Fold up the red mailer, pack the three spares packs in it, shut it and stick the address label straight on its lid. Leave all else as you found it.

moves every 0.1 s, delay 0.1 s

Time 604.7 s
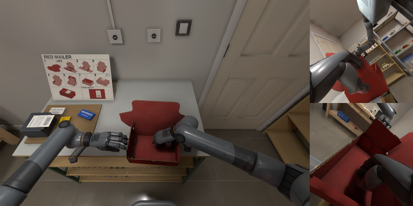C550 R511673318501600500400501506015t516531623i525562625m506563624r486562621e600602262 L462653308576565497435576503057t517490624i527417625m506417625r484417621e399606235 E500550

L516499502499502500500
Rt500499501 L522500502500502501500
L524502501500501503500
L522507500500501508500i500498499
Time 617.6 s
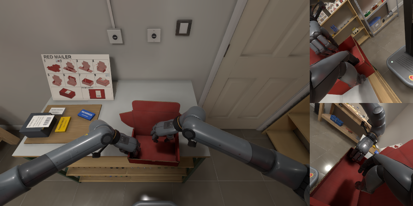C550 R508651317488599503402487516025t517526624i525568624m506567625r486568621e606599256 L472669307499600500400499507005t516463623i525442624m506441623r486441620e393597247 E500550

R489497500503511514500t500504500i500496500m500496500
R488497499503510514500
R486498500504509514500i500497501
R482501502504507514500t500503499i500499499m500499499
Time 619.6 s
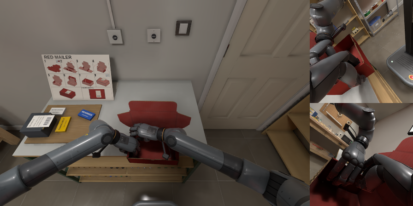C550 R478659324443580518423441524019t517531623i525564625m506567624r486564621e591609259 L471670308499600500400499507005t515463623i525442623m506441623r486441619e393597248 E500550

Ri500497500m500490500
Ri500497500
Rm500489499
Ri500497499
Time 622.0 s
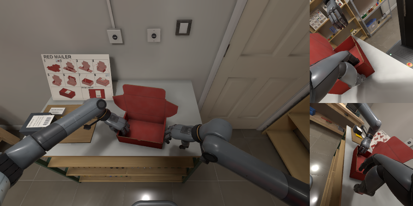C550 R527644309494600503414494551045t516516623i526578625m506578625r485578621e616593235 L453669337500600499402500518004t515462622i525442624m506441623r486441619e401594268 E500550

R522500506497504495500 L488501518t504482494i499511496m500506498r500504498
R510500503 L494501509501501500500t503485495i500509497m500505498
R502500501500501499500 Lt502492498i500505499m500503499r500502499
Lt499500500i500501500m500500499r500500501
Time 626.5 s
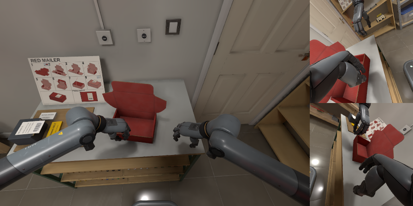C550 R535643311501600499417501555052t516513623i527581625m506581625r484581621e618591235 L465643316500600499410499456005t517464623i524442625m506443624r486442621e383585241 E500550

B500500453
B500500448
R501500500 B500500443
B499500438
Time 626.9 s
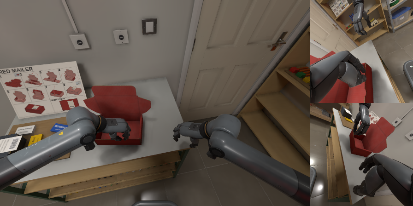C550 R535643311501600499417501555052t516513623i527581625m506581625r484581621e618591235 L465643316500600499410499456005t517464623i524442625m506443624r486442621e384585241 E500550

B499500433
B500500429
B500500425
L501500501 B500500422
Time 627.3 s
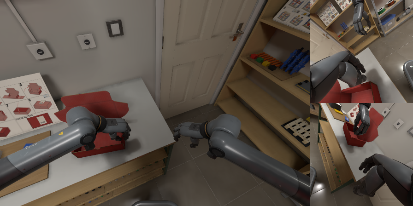C550 R536643311501600499417501555052t516513623i527581625m506581625r484581621e618591235 L465643316500600499410499456005t517464623i524442625m506443624r486442621e383585241 E500550

B500500420
B499500418
B499500416
R501499499 B500500415
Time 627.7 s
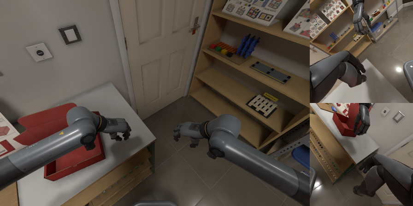C550 R536644311500600499417501555052t516513623i527581625m506581625r484581621e618591235 L465643316500600499410499456005t517464623i524442625m506443624r486442621e384585241 E500550

B500500414
R500500500 L500500500 B499500415
B499500415
B500500417
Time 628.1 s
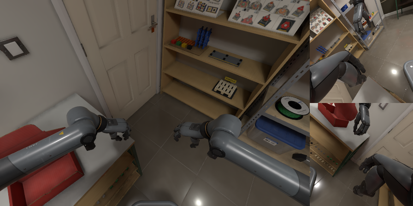C550 R536643311501600499417501555052t516513623i527581625m506581625r484581621e618591234 L465643316500600499410499456005t517464623i524442625m506443624r486442621e384585241 E500550

B500500420
B500500422
B499500425
B499500428
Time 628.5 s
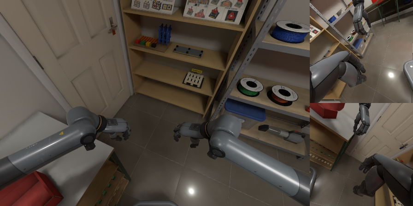C550 R536643311500600499417501555052t516513623i527581625m506581625r484581621e618591234 L465643316500600499410499456005t517464623i524442625m506443624r486442621e384585240 E500550

B500499433
B500499437
R499500501 B500499443
L499500500 B500499447
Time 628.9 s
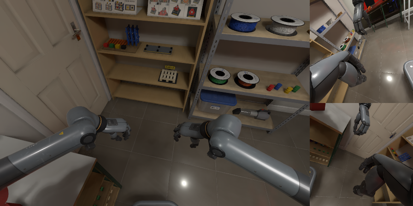C550 R535643311500600499417501555052t516513623i527581625m506581625r484581621e618591235 L465643316500600499410499456005t517464623i524442625m506443624r486442621e383585241 E500550

B500499453
B499499459
B499499465
L499500499 B500499471
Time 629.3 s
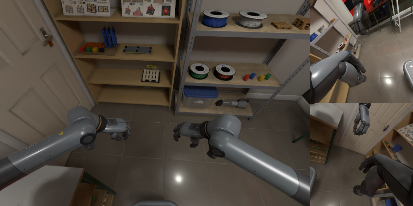C550 R535643311500600499417501555052t516513623i527581625m506581625r484581621e618591235 L465643316500600499410499456005t517464623i524442625m506443624r486442621e383585241 E500550

B500499478
B500499486
R499500500 L499500500 B499499492
B496499497
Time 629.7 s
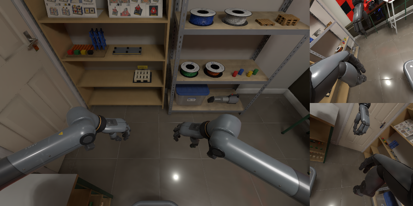C550 R535643311500600499417501555052t516513623i527581625m506581625r484581621e618591234 L464643316500600499410499456005t517464623i524442625m506443624r486442621e383585240 E500550

B487499500
B472499500
B458500495
B448500490
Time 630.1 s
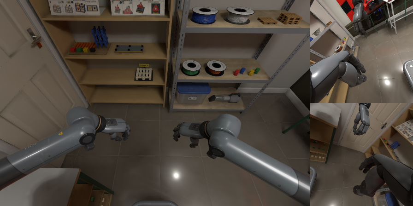C550 R535644310501600499417501555052t516513623i527581625m506581625r484581621e618591233 L464643315500600498410499456005t517464623i524442625m506443624r486442621e384585238 E500550

B444501491
B444501493
B449501494
R499501503 B459501495
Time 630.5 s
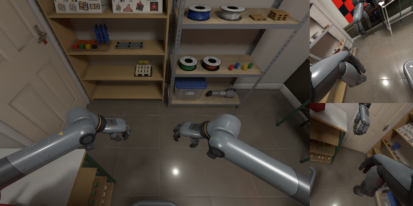C550 R535643311500600500417501555052t516513623i527581625m506581625r484581621e618592236 L464642316500600500410499455005t517464623i524442625m506443624r486442621e383585241 E500550

B473501496
B488501496
hold
hold
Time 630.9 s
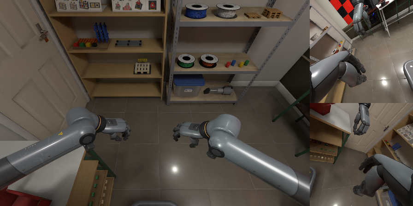C550 R535643311501600500417501555052t516513623i527581625m506581625r484581621e618592236 L464642316500600500410500455005t517464623i524442625m506443624r486442621e383585241 E500550

hold
hold
hold
hold
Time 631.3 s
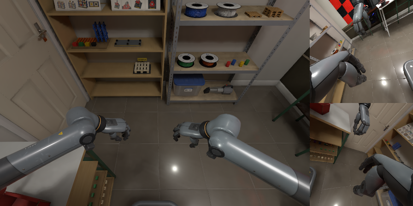C550 R535643311501600500417501555052t516513623i527581625m506581625r484581621e618592235 L464643316500600499410499456005t517464623i524442625m506443624r486442621e383585241 E500550

hold
hold
hold
B500500500
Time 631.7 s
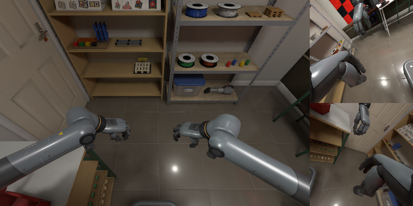C550 R535643311501600499417501555052t516513623i527581625m506581625r484581621e618591235 L464643315500600499410499456005t517464623i524442625m506443624r486442621e383585240 E500550

B500500503
B500500510
B500500519
B500500527
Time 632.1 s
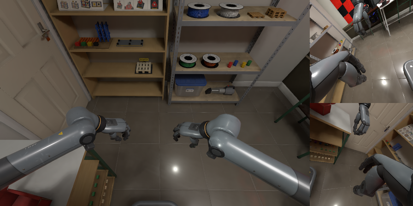C550 R535643311500600499417501555052t516513623i527581625m506581625r484581621e617591235 L464643316500600499410499456005t517464623i524442625m506442624r486442621e383585240 E500550

B500500534
R499500500 L499500499 B500500541
R499500500 B500500548
B500500554
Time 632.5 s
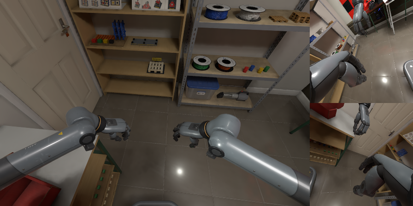C550 R535644311500600499417501555052t516513623i527581625m506581625r484581621e618592235 L464643316500600499410499456005t517464623i524442625m506443624r486442621e383585240 E500550

L499500500 B500500560
B500500565
B500500570
R499499500 B500500573
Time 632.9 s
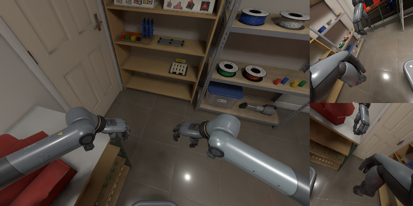C550 R535643311500600499417501555052t516513623i527581625m506581625r484581621e618592235 L464643315500600499410499456005t517464623i524442625m506442624r486442621e383585240 E500550

B500500577
B500500580
B500500583
B500500584
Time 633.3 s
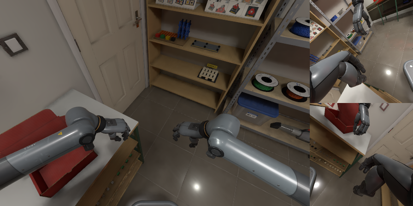C550 R535643311501600499417501555052t516513623i527581625m506581625r484581621e618592231 L464643315500600499410499456005t517464623i524442625m506443624r486442621e384585244 E500550

B500500585
B500500584
B500500582
B500500581
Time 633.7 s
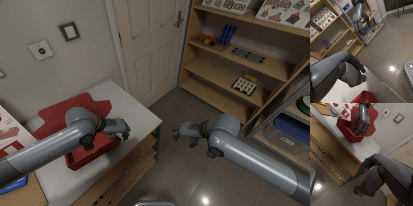C550 R535643311501600499417501555052t516513623i527581625m506581625r484581621e618592235 L464643315500600499410499456005t517464623i524442625m506443624r486442621e383585240 E500550

B500500578
B500500575
B500500572
B500500567
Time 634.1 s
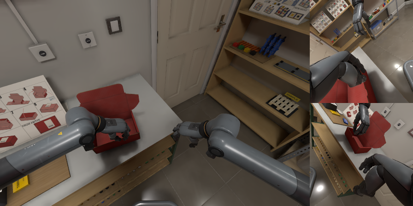C550 R535643311501600499417501555052t516513623i527581625m506581625r484581621e618592235 L464643315500600499410499456005t517464623i524442625m506443624r486442621e383585240 E500550

B500500561
B500500555
B500500549
B500500542
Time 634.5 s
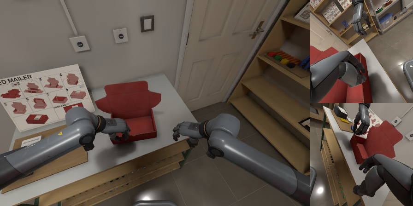C550 R535643311501600499417501555052t516513623i527581625m506581625r484581621e618592235 L464643315500600499410499456005t517464623i524442625m506443624r486442621e383585240 E500550

R501500499 B500500535
B500500527
R501500500 L501500500 B500500520
B500500513
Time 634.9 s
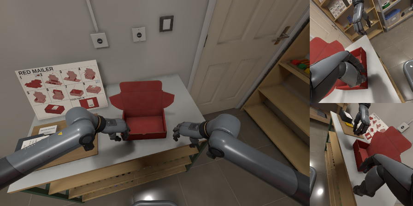C550 R535643311501600499417501555052t516513623i527581625m506581625r484581621e618592235 L464643316500600499410499456005t517464623i524442625m506443624r486442621e383585240 E500550

R501500500 B501500505
L501499500 B509500500
B521500499
B528500499
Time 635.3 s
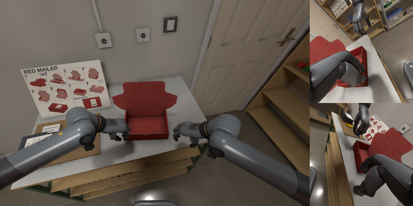C550 R535643312501600500417500555052t516513623i527581625m506581625r484581621e618592237 L464642316500600500410500455005t517464623i524442625m506443624r486442621e383585242 E500550

B525500499
B514500499
L500499497
hold
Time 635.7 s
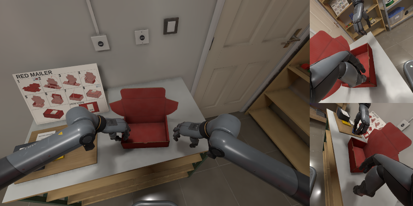C551 R535644310501600499417501555052t516513623i527581625m506581625r484581621e618591233 L464643315500600498410499456005t517464623i524442625m506442624r486442621e383585238 E500550

hold
hold
hold
hold
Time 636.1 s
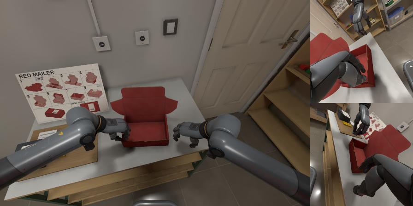C550 R535643311501600499417501555052t516513623i527581625m506581625r484581621e618591234 L464643315500600499410499456005t517464623i524442625m506443624r486442621e383585240 E500550

hold
hold
hold
E502500
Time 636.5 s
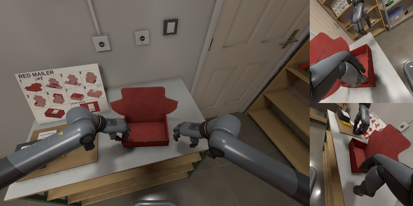C550 R535643311501600500417501555052t516513623i527581625m506581625r484581621e618592236 L464643316500600499410499456005t517464623i524442625m506443624r486442621e383585241 E500550

E514500
E530500
E538500
E529500
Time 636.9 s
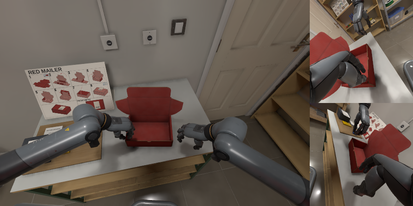C550 R543643307500600499422501563052t516513623i527581625m506581625r484581621e618591224 L473643319500600499407499464005t517464623i524442625m506443624r486442621e385585252 E505550

hold
hold
hold
hold
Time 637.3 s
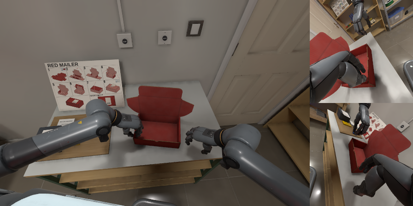C550 R548643305500600499426501567052t516513623i527581625m506581625r484581621e618591217 L478643320500600499405499469005t517464623i524442625m506443624r486442621e387585258 E509550

hold
hold
R503499505498504506500 L505501503
R506498510495508512500 L510502505500499500500
R508497511495510514500 L513503506500498500500
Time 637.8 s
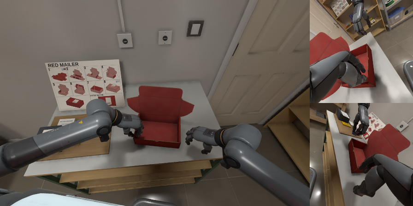C550 R548643306494600497429498570052t516513623i527581625m506581625r484581621e618591217 L480643321500600499405499469005t517464623i524442625m506443624r486442621e389587260 E509550

R508497511495510514500 L513503506
R508498511495510514500 L512502506500499500500
R507497511495510514500 L512502506501498500500
R507498511495510514500 L512503505
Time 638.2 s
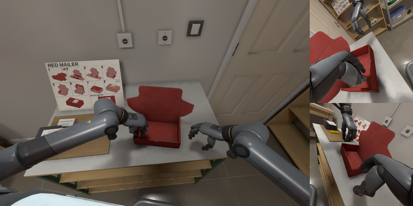C550 R551642311473596492441490580052t516513623i527581625m506581625r484581621e618591216 L485644324500600499406499467005t517464623i524442625m506443624r486442621e393591263 E509550

R507498511494510514500 L512503506500499500500
R507498510495510515500 L512503506500499500500
R507498510495510514500 L513502506500498499500
R507498510495510514500 L512502506
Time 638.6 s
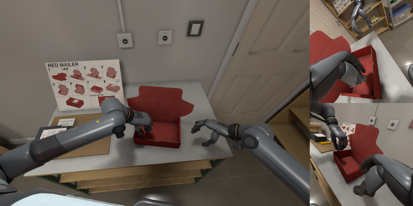C550 R553641316451587490457486589052t516513623i527581625m506581625r484581621e616593215 L491646326500600499406499465005t517464623i524442625m506443624r486442621e397595266 E509550

R507498510495510514500 L512502505501499500500
R507499510495509514500 L511503505501499500500
R507499510495509514500 L510505505500499500500
R507499510495510514500 L507508504500499500500
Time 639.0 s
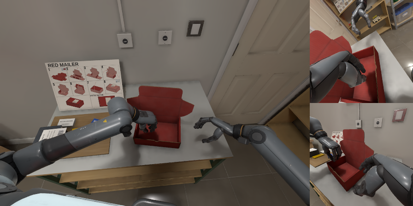C550 R555639320432573492474486595052t516513623i527581625m506581625r484581621e613597214 L496647329500600500407500463005t517464623i524442625m506443624r486442621e401598268 E509550

R507499510495510514500 L503511503
R506499509495510514500 L501513502
R506499509494510514500 L500514502
R506499509494510514500 L500514502
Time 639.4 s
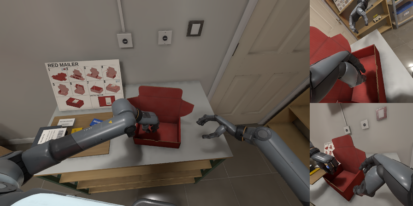C550 R558638325418557499491490599052t516513623i527581625m506581625r484581621e609601214 L497652330500600500407500463005t517464623i524442625m506442624r486442621e403600268 E509550

R506499510495510513500 L501514502
R506499509495510514500 L502513502
R506499512495509513500 L501513502
R504500527497506508500 L501514502
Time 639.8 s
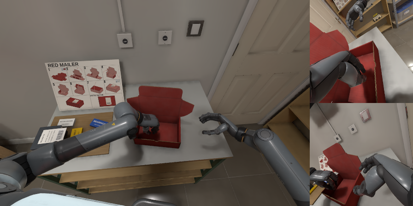C550 R560637329408538508507498600052t516513623i527581625m506581625r484581621e606605214 L498658331500600500407500463005t517464623i524442625m506442624r486442621e405602268 E509550

R503501543 L501514502
R503502552 L501514503
R503502553 L501514504
R502502551 L501513503
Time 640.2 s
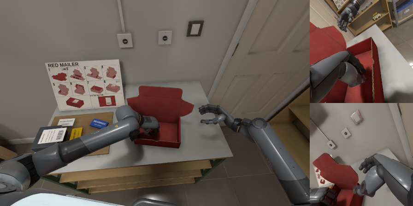C550 R561638348406534510510500599052t516513623i527581625m506581625r484581621e602607233 L498664332500600500407500463005t517464623i524442625m506443624r486442621e407603268 E509550

R500502549 L501513501
R489504535 L500515500
R477505521 L500518500t500503500i500497500m500497500r500498500
R472506514 L500519500
